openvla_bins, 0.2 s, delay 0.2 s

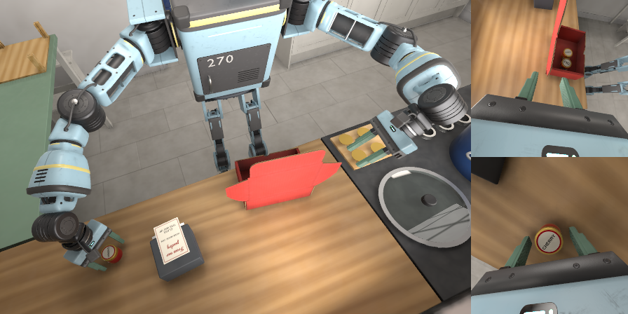R -380 295 750, 25 61 75, -40 77 -49, 76. L 329 -5 665, -63 53 56, -20 -81 55, 44. Base. Camera 1629, -6 -56 -83

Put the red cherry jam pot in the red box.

128 128 128 128 128 128 73 128 128 128 128 128 128 102 128 128 128
